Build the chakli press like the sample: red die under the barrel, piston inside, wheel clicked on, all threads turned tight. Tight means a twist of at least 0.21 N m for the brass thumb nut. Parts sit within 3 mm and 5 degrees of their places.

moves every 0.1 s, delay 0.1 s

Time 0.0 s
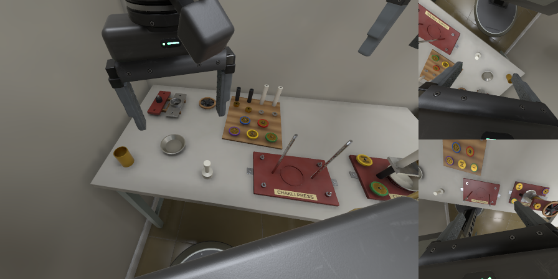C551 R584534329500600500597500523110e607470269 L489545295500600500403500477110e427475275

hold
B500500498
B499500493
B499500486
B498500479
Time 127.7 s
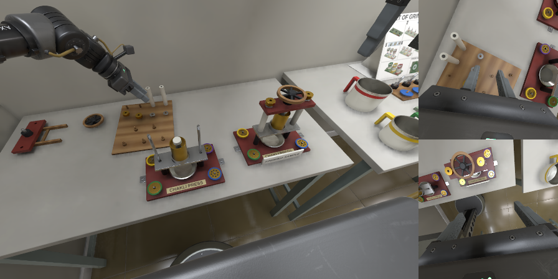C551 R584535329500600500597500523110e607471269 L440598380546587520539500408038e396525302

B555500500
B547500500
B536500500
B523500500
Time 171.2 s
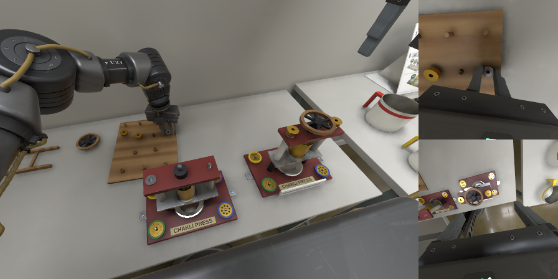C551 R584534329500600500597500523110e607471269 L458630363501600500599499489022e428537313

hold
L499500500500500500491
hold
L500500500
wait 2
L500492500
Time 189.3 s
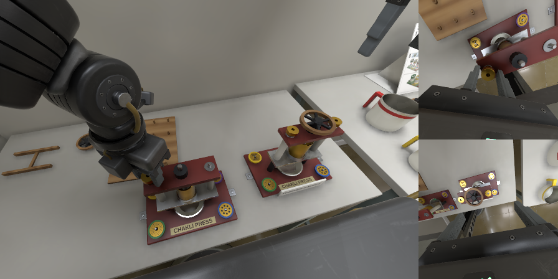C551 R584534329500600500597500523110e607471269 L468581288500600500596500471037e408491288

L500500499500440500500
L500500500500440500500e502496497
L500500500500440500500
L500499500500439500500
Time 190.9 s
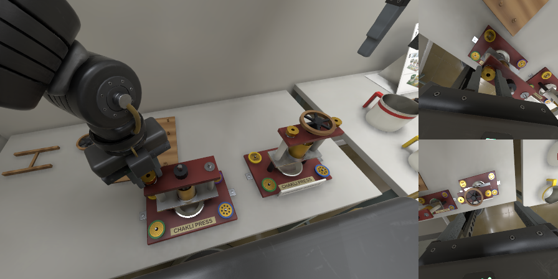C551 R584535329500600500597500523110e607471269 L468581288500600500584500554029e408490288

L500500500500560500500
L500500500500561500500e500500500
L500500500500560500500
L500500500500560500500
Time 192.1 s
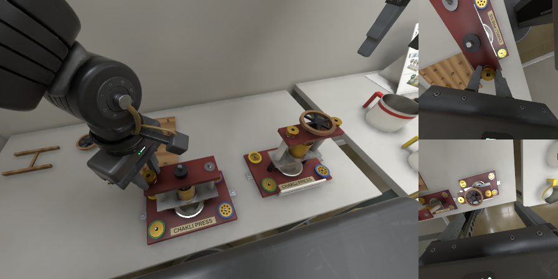C551 R584535329500600500597500523110e607471269 L468581288500600500447500415029e408493289

L500500500500560500500e499501501
L500500500500560500500
L500500500500561500500
L500500500500556500500e500501501
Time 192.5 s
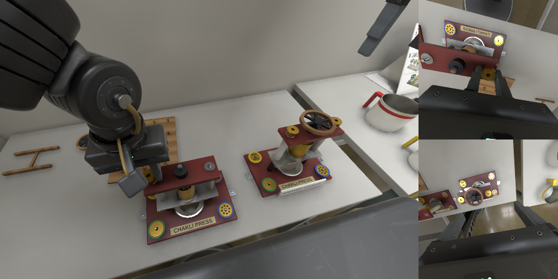C551 R584534329500600500597500523110e607471269 L468581288500600500401500489029e407493290

L500500500500535500500
L500499500500514500500
hold
hold
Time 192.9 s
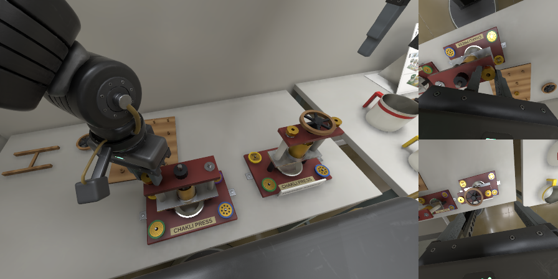C551 R584535329500600500597500523110e607471269 L468581288500600500405500531029e407494290

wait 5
L500498500500475500510
L500498500500450500508
L500498500500440500500e500497497
L500499500500440500500
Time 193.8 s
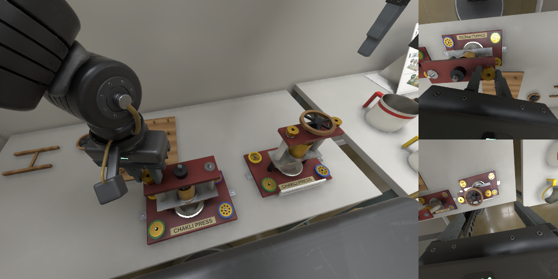C551 R584535329500600500597500523110e607471269 L468581288500600500400500496029e407494290

L500499500500440500500
L500499500500440500500e500496497
L500500500500439500500
L500500500500440500500
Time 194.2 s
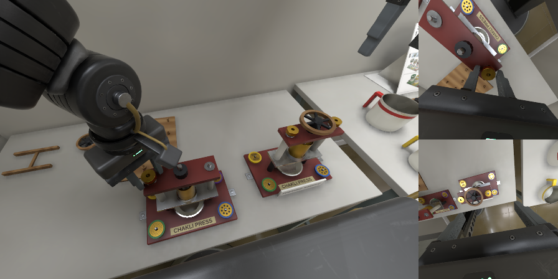C551 R584534329500600500597500523110e607471269 L468581288500600500441500419037e407493289

L500500499500440500500
L500500500500440500500e500497498
L500500500500440500500
L500499500500439500500
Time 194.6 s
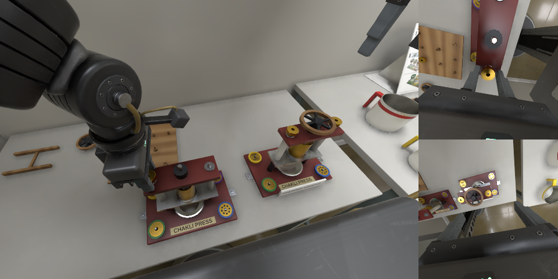C551 R584534329500600500597500523110e607471269 L468581288500600500526500403037e408492289

L500500499500440500500e500497498
L499500500500440500500
L500500500500440500500
L500500500500440500500e501497498
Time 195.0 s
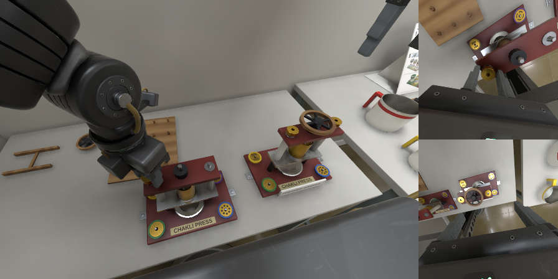C551 R584535329500600500597500523110e607471269 L468581288500600500592500461037e408491288

L500500500500440500500
L500499500500440500500
L500500499500440500500
L500500500500440500500e501497498
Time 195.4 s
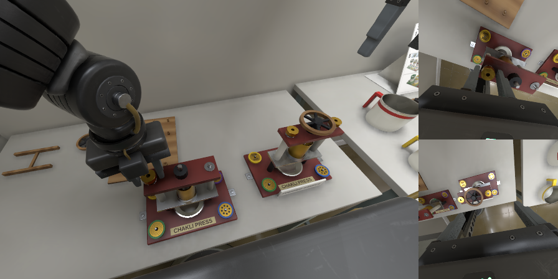C551 R584535329500600500597500523110e607471269 L468581288500600500588500548037e408491288

L500500500500440500500
L500500500500440500500
L500500500499440500500e501498498
L500500500499448500482
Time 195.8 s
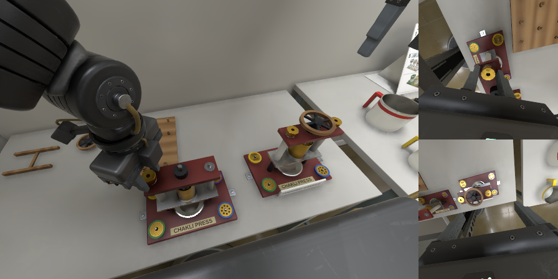C551 R584535329500600500597500523110e607471269 L468581288500600501518499598037e408490287

L499500500500490500500
L500500499500535500500
L500500500500556500500
L500500500500559500500e500500500
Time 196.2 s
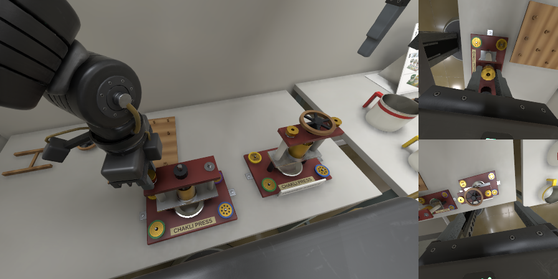C551 R584535329500600500597500523110e607471269 L468581288500600500490500599029e408490287

L500500500500560500500
L500500500500560500500
L500500500500560500500e499501501
L500500500500561500500
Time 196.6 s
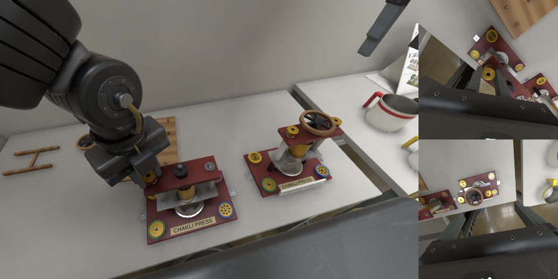C551 R584535329500600500597500523110e607471269 L468581288500600500577500564027e408491288

L500500500500560500500
L500500500500561499500e498501500
L500500500500561499500
L500500500500561500500
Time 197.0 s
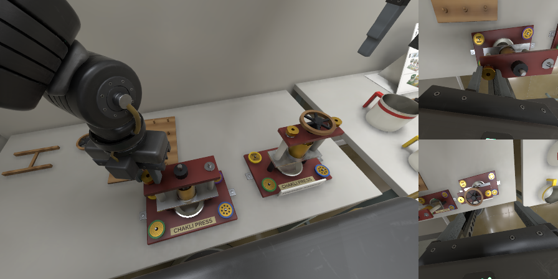C551 R584534329500600500597500523110e607471269 L468581288500600500598500479027e408491288

L500500500500560500500
L500500500500561499500e499502500
L500500500500561500500
L501500500500560500500
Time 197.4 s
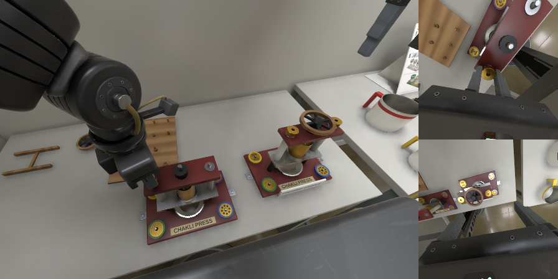C551 R584535329500600500597500523110e607471269 L467581288500600500544500410027e408492289

L501500500499560500500e499501502
L501500500499560500500
L501500500500561500500
L500500500500561500500
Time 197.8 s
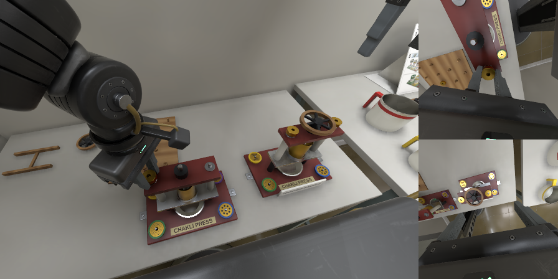C551 R584535329500600500597500523110e607471269 L468581288500600500457500410027e408493289

L500500500499561500500e500501500
L500500500500561500500
L500500500500560500500
L500500500500557500500
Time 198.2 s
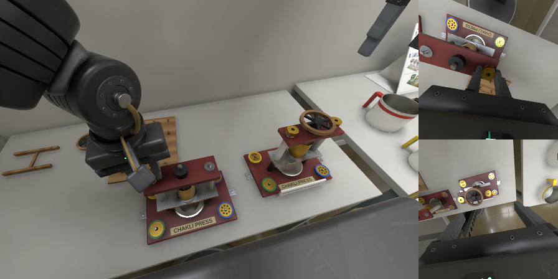C551 R584534329500600500597500523110e607471269 L467581288500600500403500477027e407493290

L500500500500536500500
hold
hold
L500500500500500500500
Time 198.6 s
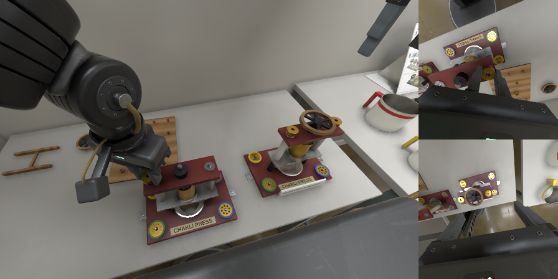C551 R584534329500600500597500523110e607471269 L468581288500600500405500531027e407495291

L500500500500496500510
L500500500500475500500e501496497
L500500500500453500500
L500499499500442500500
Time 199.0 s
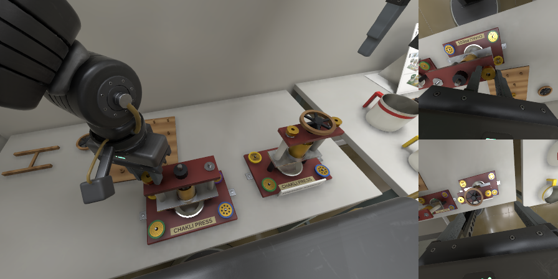C551 R584534329500600500597500523110e607471269 L468581288500600500401500516037e407494290

L500499499500440500500
L499500500500439500500e500497498
L500500500500439500500
L500500500500440500500
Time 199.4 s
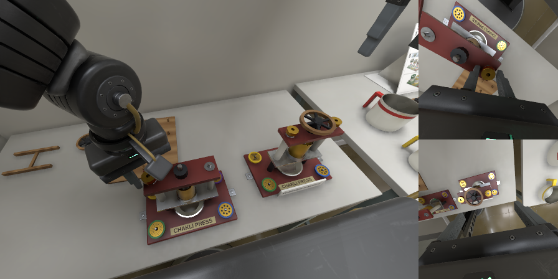C551 R584535329500600500597500523110e607471269 L468581288500600500425500434037e407493290

L500500500500441500500e500498498
L500500500500441500500
L500500500500440500500
L500500500500439500500e500498498
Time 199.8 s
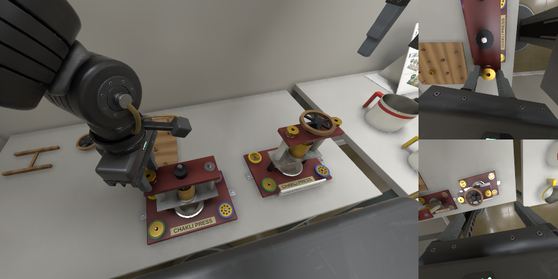C551 R584535329500600500597500523110e607471269 L468581288500600500503500400037e408492289

L500500500500439500500
L500500500500439500500
L500500499500439500500e500497498
L500500500500440500500
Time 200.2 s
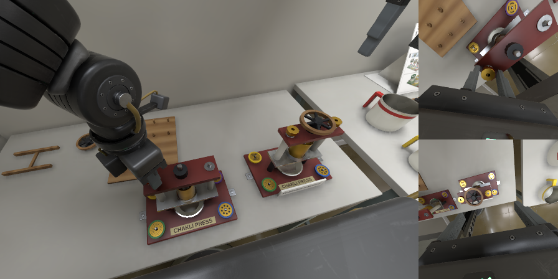C551 R584534329500600500597500523110e607471269 L468581288500600500581500441037e407492289

L500499500500439500500
L500499500500439500500e501497498
L499500500500439500500
L499500500500440501500
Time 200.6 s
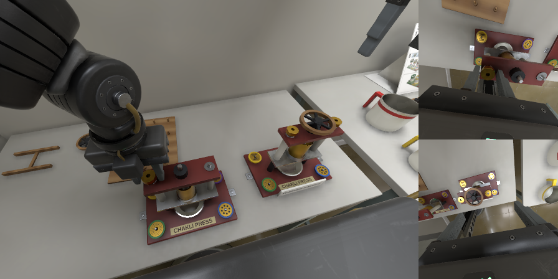C551 R584535329500600500597500523110e607471269 L468581288500600500596500527037e408491288

L500500500500440500500e502498498
L500500500500440500500
L500500499500439500500
L500500499500439500500e501497498
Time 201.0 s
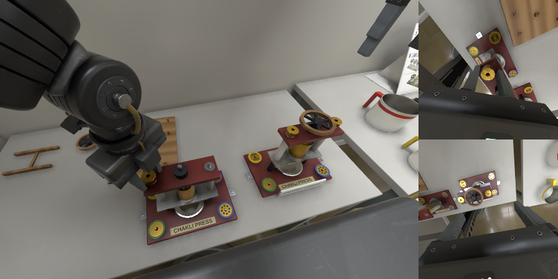C551 R584535329500600500597500523110e607471269 L467581288500600500539500592037e408490287

L500500500500448500482
L500500500500490500500
L500500500500534500500
L500500500500556500500e499501501
